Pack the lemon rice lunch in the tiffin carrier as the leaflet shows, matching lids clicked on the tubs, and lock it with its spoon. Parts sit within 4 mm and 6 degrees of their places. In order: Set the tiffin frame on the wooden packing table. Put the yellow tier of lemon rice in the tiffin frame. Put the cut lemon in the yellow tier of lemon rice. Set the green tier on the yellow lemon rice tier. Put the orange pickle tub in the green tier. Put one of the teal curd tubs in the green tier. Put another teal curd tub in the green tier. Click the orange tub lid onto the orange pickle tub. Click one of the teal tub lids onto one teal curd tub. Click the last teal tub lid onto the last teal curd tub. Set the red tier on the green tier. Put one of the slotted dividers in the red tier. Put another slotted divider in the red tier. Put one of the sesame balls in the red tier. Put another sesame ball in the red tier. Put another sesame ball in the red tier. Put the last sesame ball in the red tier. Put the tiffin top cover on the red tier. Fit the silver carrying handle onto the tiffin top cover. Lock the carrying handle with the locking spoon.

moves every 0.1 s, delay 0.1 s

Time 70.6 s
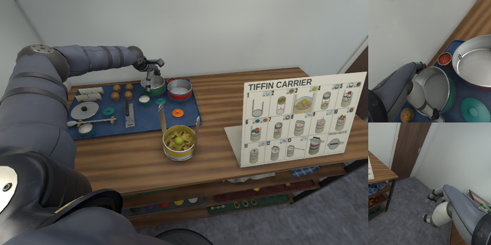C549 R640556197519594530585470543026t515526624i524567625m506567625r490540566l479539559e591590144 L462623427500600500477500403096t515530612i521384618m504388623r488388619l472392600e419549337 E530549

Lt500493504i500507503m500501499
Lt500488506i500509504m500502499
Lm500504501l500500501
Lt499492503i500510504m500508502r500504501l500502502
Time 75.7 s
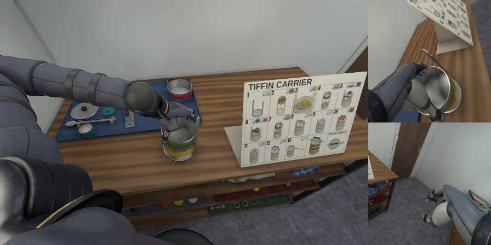C549 R640555197518594530585470543026t515526624i524567625m506567625r490540566l479539559e591589144 L498610337501600499426500433096t517523617i521387620m504388623r488392621l472396602e399546324 E530549

hold
hold
hold
L500500500t501498501i499506502m501504501r500502501
Lt499500500i500500501m500500501r500500501
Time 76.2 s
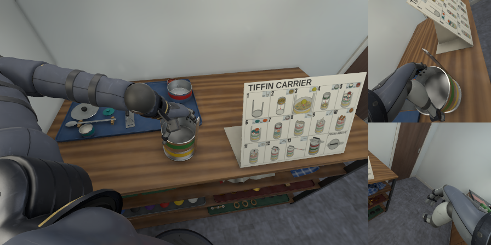C549 R640556197519594530585470543026t515526624i524567625m506567625r490540566l479539559e590590144 L498610337501600499426500433096t517523617i521387620m504388623r488392621l472396602e399546324 E530549

Lt496501499i500499499m500498499r500498499l500499499
Lt500503498i500498498m500498498r500497498l500497498
Lt500504498i500498498m500497497r500496497l500496497
Lt500505496i500495496m500492493r500490493l500491493
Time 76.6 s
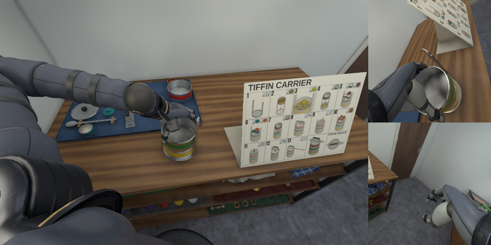C549 R640556197519594530585470543026t515526624i524567625m506567625r490540566l479539559e591590144 L498610337501600499426500433096t516526616i522384618m504386622r488389620l473396602e399546324 E530549

Lt497503497m500493495l499487490
Lt498499499i499498498m500496496r500493495
Lt499497502i499500500m500500499
Lm500501500
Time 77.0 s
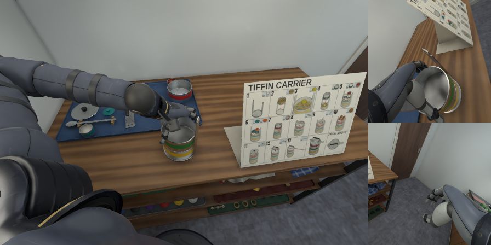C549 R640556197519594530585470543026t515526624i524567625m506567625r490540566l479539559e591590144 L498610337501600499426500433096t514528613i521380615m504379616r487380613l472384593e400546324 E530549

hold
hold
hold
L500494500
L500487501
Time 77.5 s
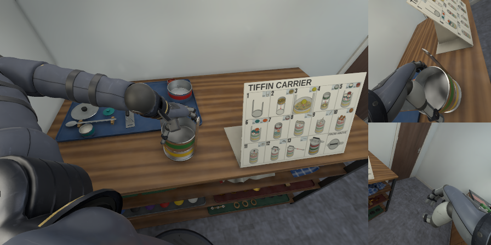C549 R640556197519594530585470543026t515526624i524567625m506567625r490540566l479539559e591590144 L498610337501600499426500433096t515527615i521380616m504380616r487379613l472383592e400546324 E530549

L503480504
L506478508499499500500
L505485507
L502494503
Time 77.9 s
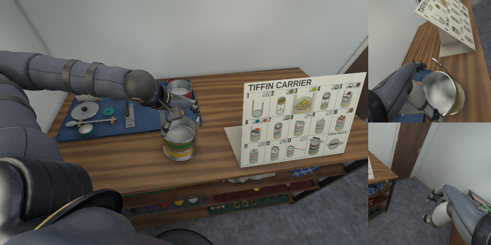C549 R640556197519594530585470543026t515526624i524567625m506567625r490540566l479539559e590590144 L500602339501600498426500432096t515527615i521380616m504380616r487379613l472383592e400543324 E530549

L500499500
hold
hold
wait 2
L500501500
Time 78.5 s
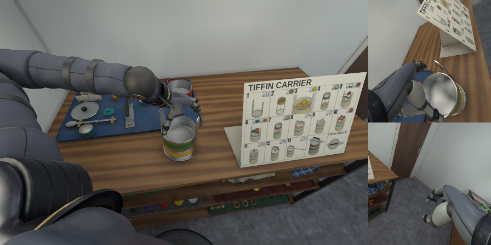C549 R640556197519594530585470543026t515526624i524567625m506567625r490540566l479539559e590590144 L500601339501600498426500432096t515527615i521380616m504380616r487379613l472383592e400543324 E530549

hold
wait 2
Lt500499500i500501500m500501501
Lt500496502i498504503m500512503r500509503l500502501
Lt503492505i496509506m500554494r500543503l501522513
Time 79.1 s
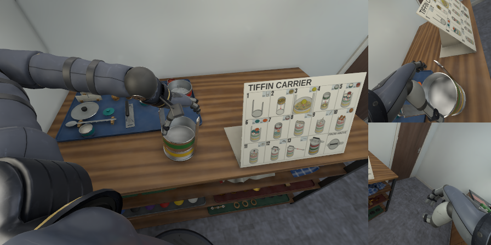C549 R640556197519594530585470543026t515526624i524567625m506567625r490540566l479539559e591590144 L500602339501600498426500432096t515526615i521381616m504380617r487379613l472383592e400543324 E530549

Lt501489507i495512507m501570472r501574479l504557509
Lt500489506i497511505m502558457r502567454l506572480
Lt500492504i498507503m502527463l505554455
Lt499496501
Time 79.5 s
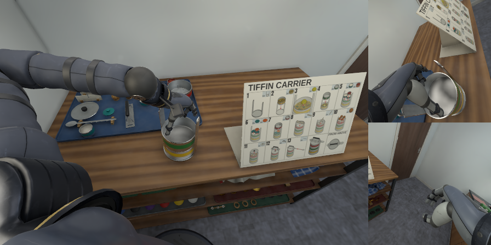C549 R640556197519594530585470543026t515526624i524567625m506567625r490540566l479539559e591590144 L500602339501600498426500432077t516515622i516393623m505453585r489457584l478453593e400543324 E530549

Lr501501493l501502479
Lt499499500l501500497
L501497501t500490502i500508502r501500495l501500497
L503492505500499499500t500484502i500511502r500500496
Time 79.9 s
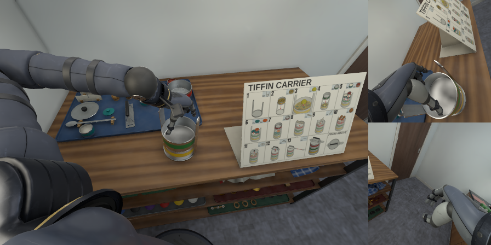C549 R640556197519594530585470543026t515526624i524567625m506567625r490540566l479539559e591590144 L500601339501600498426500432071t515512623i515395624m506457575r490460570l479461562e400543324 E530549

L506489514499497499500i500512501
L509489525499495498500i500511500l500500499
L512491537498493498500i500508500
L512495545497492497500t500498498i500504500e517492511
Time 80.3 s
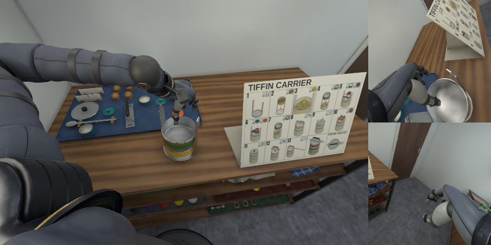C549 R640556197519594530585470543026t515526624i524567625m506567625r490540566l479539559e591590144 L503597347504600497430501429047t515496626i515410626m506457575r490460566l479461560e403542326 E530549

L511499550497491497500t500503500i500503500e516492511
L507501552498490496500t500496500i500508500m500500498r500500498l500500498e516496510
L504503552498489496500t500499500i499500500m500499500r500500499l500500499
L501505551498489496500t500493500i500504500m500500499
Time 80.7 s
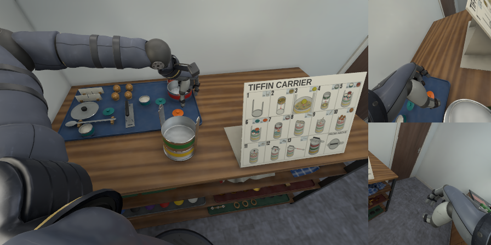C549 R640556197519594530585470543026t515526624i524567625m506567625r490540566l479539559e591590144 L507597371510599493442500418042t515494625i515417626m506457573r490460565l479461559e411538332 E530549

L498506551498490496500t500499500i500496500m500500501r500500501l500500501
L495507551498490496500
L492509551498490496500e514502508
L490510550499489495500
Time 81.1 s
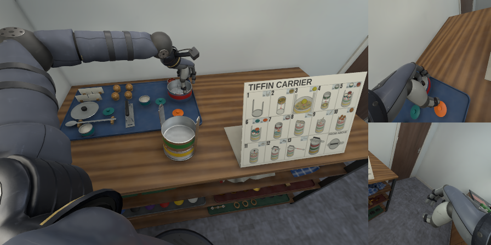C549 R640556197519594530585470543026t515526624i524567625m506567625r490540566l479539559e591589144 L506599390516598491454499411042t515492625i515414626m506457574r490460566l478461560e416540335 E530549

L487510549499489495500
L484511548499490496500
L481512547499490496500
L479513546500490496500
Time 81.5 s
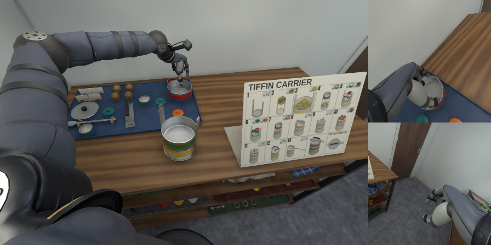C549 R640556197519594530585470543026t515526624i524567625m506567625r490540566l479539559e591590144 L501604412523597491467500405043t515493625i515414626m506457574r490460566l478461560e422543338 E530549

L476515544500490496500
L474516542500490496500
L474517538500491496500e518516507
L476517533500493496500
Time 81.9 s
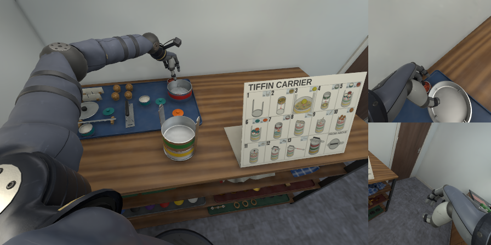C549 R640556197519594530585470543026t515526624i524567625m506567625r490540566l479539559e591590144 L490611432531595494483500402043t515493625i515414626m506457574r490460566l478461560e431552342 E530549

L480516525500494498500
L485515515500496499500
L492510508
L497505503501499500500
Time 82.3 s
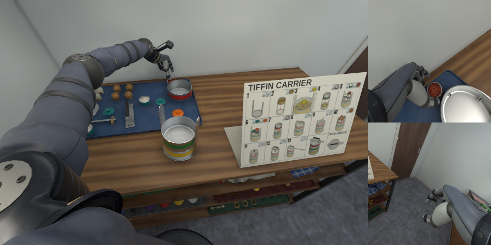C549 R640556197519594530585470543026t515526624i524567625m506567625r490540566l479539559e590590143 L483617439534594496488500401043t515493625i515414626m506457574r490460566l478461560e436557343 E530549

hold
hold
hold
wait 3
L500499500
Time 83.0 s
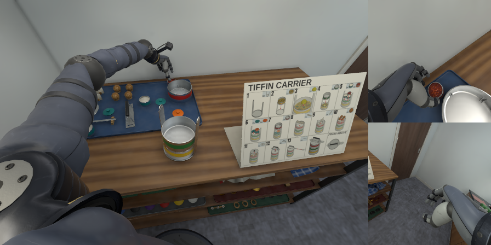C549 R640556197519594530585470543026t515526624i524567625m506567625r490540566l479539559e591590144 L483618440534594497489500401043t515493625i515414626m506457574r490460566l478461560e437558343 E530549

hold
L500499500
hold
hold
L499507500
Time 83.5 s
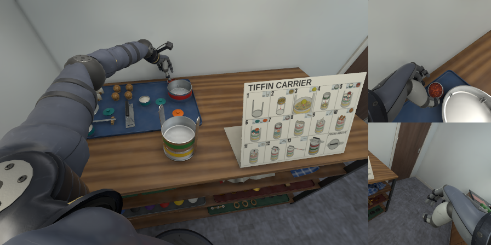C549 R640556197519594530585470543026t515526624i524567625m506567625r490540566l479539559e591590144 L483618440534594497489500401043t515493625i515414626m506457574r490460566l478461560e437558343 E530549

L499514500
L500519500
L501519500
L501516500
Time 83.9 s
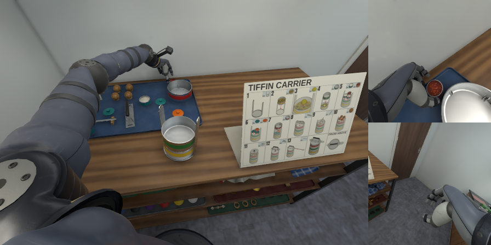C549 R640556197519594530585470543026t515526624i524567625m506567625r490540566l479539559e591590144 L483625440534594496489500401043t515493625i515414626m506457574r490460566l478461560e438562343 E530549

L500511500
L499506499
hold
hold
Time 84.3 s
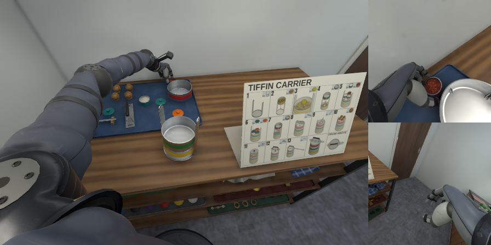C549 R640556197519594530585470543026t515526624i524567625m506567625r490540566l479539559e591590144 L483628440534594497489500401043t515493625i515414626m506457574r490460566l478461560e439564343 E530549

hold
Lt500498500i500503500
hold
Li500503500
Lt500498500i500504500
hold
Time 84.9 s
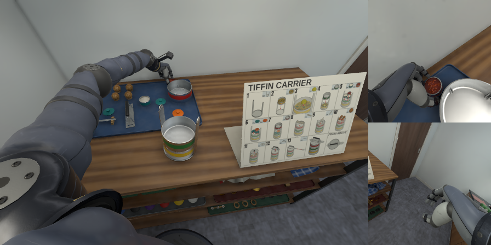C549 R640556197519594530585470543026t515526624i524567625m506567625r490540566l479539559e591590144 L483628440534594497489500401039t515491625i515417626m506457574r490460566l478461560e439564343 E530549

Lt500498500i500504500
Lt500498500i500505500
Lt500497500i500505500
Li500505500
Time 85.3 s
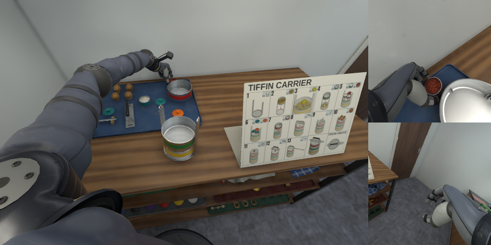C549 R640556197519594530585470543026t515526624i524567625m506567625r490540566l479539559e591590144 L483628440534594497489500401035t515489625i515422626m506457574r490460566l478461560e439564343 E530549

Lt500496500i500501500
Lt500497499i500505499m500500499
Lt501493499i501509498m500500497r500499498l501500498
Lt500491499i501512498r500500497
Li501510498m500500497l501499497
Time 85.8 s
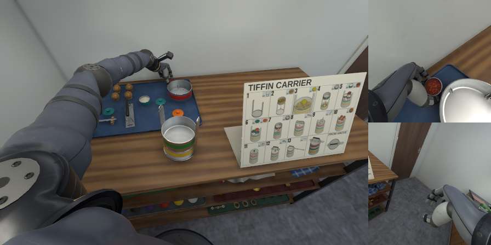C549 R640556197519594530585470543026t515526624i524567625m506567625r490540566l479539559e591590144 L483628440534594497489500401032t515488624i515425625m506457573r490460565l479461559e439564343 E530549

Lt501488499i501510499m500500497r500500497
Lt501488499m500500497r500500497l501499497
Lm500500497
Lt501489499m500500497r500500497l500500498
L500496500i501511498m500500497l500500498
